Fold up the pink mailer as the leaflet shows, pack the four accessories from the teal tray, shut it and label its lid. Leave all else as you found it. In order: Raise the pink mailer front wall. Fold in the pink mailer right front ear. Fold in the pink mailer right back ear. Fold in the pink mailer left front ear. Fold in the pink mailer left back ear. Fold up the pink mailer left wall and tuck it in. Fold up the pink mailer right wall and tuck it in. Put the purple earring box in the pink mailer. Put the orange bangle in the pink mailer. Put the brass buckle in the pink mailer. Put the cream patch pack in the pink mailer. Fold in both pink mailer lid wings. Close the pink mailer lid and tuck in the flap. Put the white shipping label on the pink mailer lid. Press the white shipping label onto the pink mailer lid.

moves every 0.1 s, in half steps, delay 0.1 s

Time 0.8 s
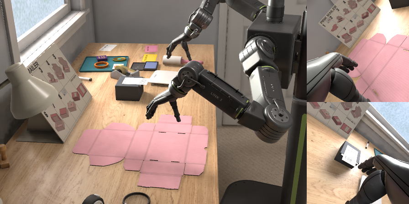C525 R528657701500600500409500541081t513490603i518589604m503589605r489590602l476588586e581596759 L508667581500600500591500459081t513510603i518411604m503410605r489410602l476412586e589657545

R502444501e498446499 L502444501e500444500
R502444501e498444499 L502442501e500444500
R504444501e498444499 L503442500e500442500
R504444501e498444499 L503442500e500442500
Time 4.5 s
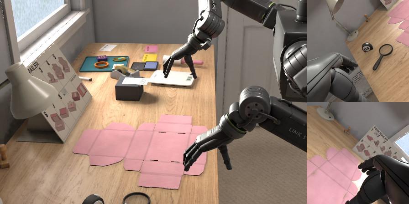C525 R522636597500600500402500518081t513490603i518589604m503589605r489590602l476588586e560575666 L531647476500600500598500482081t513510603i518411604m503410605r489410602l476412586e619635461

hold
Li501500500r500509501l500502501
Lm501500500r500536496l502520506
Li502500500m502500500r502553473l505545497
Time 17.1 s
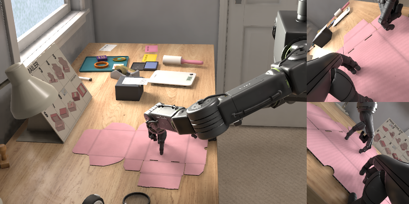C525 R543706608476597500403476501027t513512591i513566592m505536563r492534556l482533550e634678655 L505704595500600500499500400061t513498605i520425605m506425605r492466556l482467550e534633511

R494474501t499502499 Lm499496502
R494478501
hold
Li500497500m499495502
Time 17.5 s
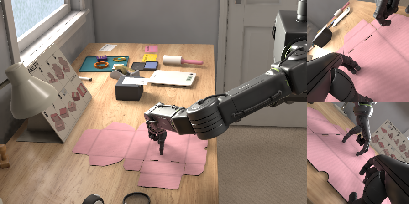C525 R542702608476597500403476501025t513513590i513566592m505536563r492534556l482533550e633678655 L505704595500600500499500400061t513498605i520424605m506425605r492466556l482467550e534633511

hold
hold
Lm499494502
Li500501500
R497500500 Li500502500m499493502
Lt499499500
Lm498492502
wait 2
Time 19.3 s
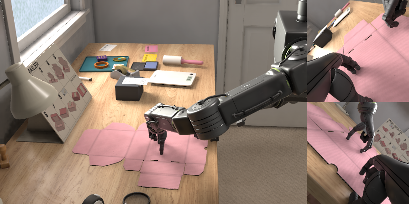C525 R545707607476597500403476501025t513514590i513566592m505536563r492534556l482533550e636678655 L505704594499600501499501400061t513498604i520423605m505425605r492466556l482467550e534633511

R479502505 Lm498489502
Rt501500500
R490500503
R492496501 Lm499489501
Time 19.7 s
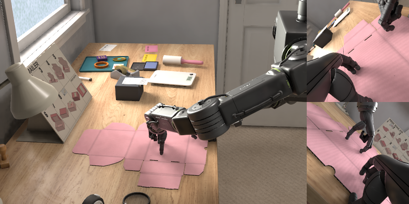C525 R543707607476597500403476501027t513512591i513566592m505536563r492534556l482533550e634678655 L505704594499600501499501400061t512497604i520423605m505424605r492466556l482467550e534633511

R492492501
R492484501
R492480501t500503499e488500506
R492476501
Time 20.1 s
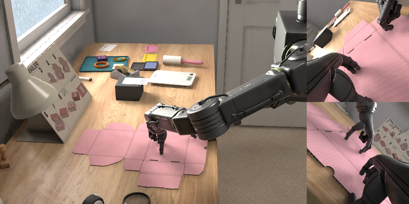C525 R543706607476597500403476501027t514511591i513566592m505536563r492534556l482533550e634679655 L505704594499600501499501400062t512497604i520423605m505423605r492466556l482467550e534633511

R492476501t499504499 Lm500490501
R492482501t499503499 Lm500491501
Rt499500500 Lt501500501
Rt500499500
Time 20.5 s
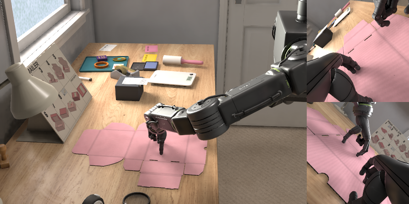C525 R541702608476597500403476501024t513514590i513566592m505536563r492534556l482533550e632679655 L504704594499600501499501400062t513497604i520423605m505423605r492466556l482467550e534633511

hold
Lt500501500
Li500501500m500495501
R507504500 Lt500495500i500504500m500502500r500500499l500500499
R518510498500498500500 Lt500489500i500506500m500506500r500500497l501500498
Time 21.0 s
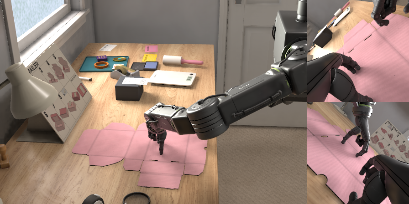C525 R541702608476597500403476501025t513514590i513566592m505536563r492534556l482533550e632679655 L504704594499600500499500400061t513497605i520424605m505423605r492466556l482467550e534633511

R524516497 Lt500487500m500507500
R521520498 Lt500490500i500503500m500505500l501500498
R513522499 Lt500493500i500502500m500503500r500500498l500500498
R506524499 Lt500495500i500501500r500500498l500500498
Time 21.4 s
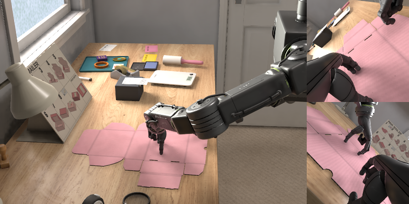C525 R544704607476597499403476501025t513514590i513566592m505536563r492534556l482533550e635678656 L504704595500600500499500400060t513497605i520425605m505424604r492466553l483467548e534633511

R499522502 Lt500496501m500501501
R490512503 Lt500497500i500500501r500499499l500499499
R483506503 Lr500499500l500499500
R480502503 Lt500498500m500500501r500499501l500500501
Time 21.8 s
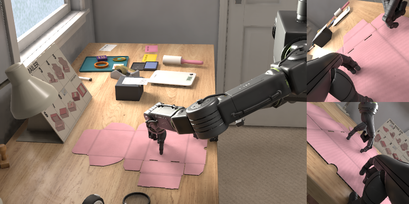C525 R545707607476597499403476500025t513514590i513566592m505536563r492534556l482533550e636678656 L504704595500600500499500400060t513498605i520425605m505424604r492466551l482467546e534633511

R483502503 Lr500500502l500500502
Li500499500
R490498503 Lt500499501r500500502
R492494501 Lt500499500
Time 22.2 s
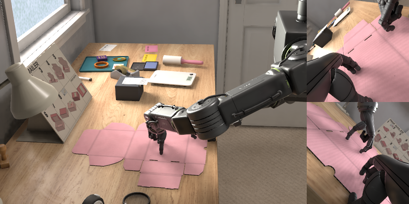C525 R543707608476597499403476500027t514512591i513566592m505536563r492534556l482533550e634678656 L504704595500600501500501400060t512497604i520425606m505424605r492466553l482467548e534633511

R492488501 Ll500501501
R492482501
R492476501t499503499
R492474501t499504498
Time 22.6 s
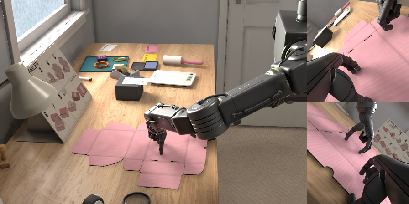C525 R542705608476597500403476501028t514511592i513566592m505536563r492534556l482533550e633678656 L504704595500600501500501400060t512497604i520425605m505424605r492466554l482467549e534633511

R492478501t498505498
hold
Rt499501500
Rt500499500 Lr500500501
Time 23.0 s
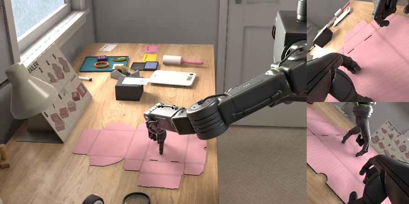C525 R541702608476597500403476500024t513514590i513566592m505536563r492534556l482533550e632679656 L504704595500600501500501400060t513497604i520425605m505424605r492466554l482467549e534633511

hold
Rt501499500
R501500498
R514506498
R525512496
R524520497
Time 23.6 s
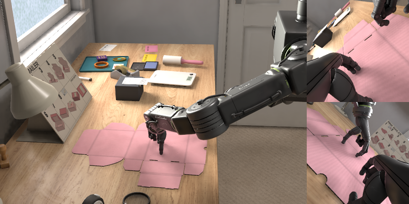C525 R541702608476597500403476500025t513513590i513566592m505536563r492534556l482533550e632679655 L504704595500600501500501400060t513497604i520425605m505424605r492466555l482467549e534633511

R516524499
R507526500e507496507
R503526500
R500518500
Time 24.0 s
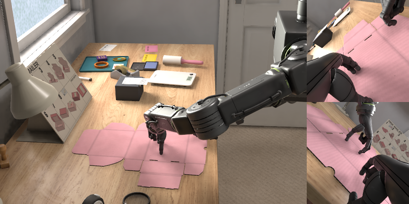C525 R545705607476597500403476500025t513513590i513566592m505536563r492534556l482533550e636678656 L504704595500600501500501400060t513497604i520425605m505424605r492466555l482467549e534633511

hold
hold
hold
R493504503
R488504504t500499501
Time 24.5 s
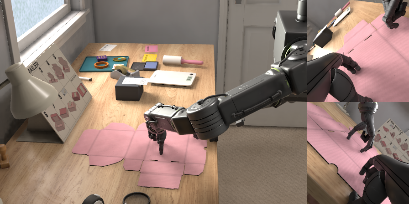C525 R545707607476597499403476500025t513514590i513566592m505536563r492534556l482533550e636678656 L504704595500600501500501400060t512497604i520425605m505424605r492466555l482467549e534633511

R484504506
R482504505
hold
hold
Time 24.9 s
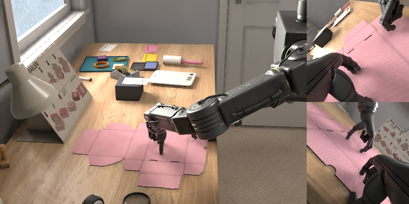C525 R543707608476597499403476500025t513513590i513566592m505536563r492534556l482533550e634678656 L504704595500600501500501400060t512497604i520425605m505424605r492466555l482467549e534633511

R493504503
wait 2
R493504503
R490504503t499501500
hold
Rt499502500
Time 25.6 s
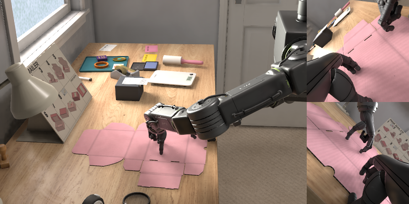C525 R542707608476597499403476500027t514511591i513566592m505536563r492534556l482533550e633678656 L504704595500600501500501400060t512497604i519425605m505424605r492466555l482467549e534633511

R492500501t499503500
R492494501
R492488501t499504500
R492482501t499505499
R490476503t499506498
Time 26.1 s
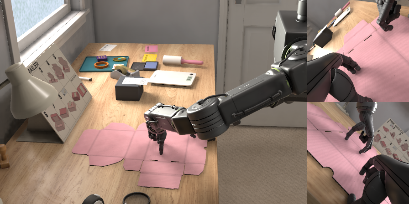C525 R542706608476597500403476500029t514510592i513566592m505536563r492534556l482533550e633678656 L504704595500600501500501400060t512497604i520425605m505424605r492466555l482467549e534633511

R490474503t499507498
R490480503t499507497
Rt499508497
hold
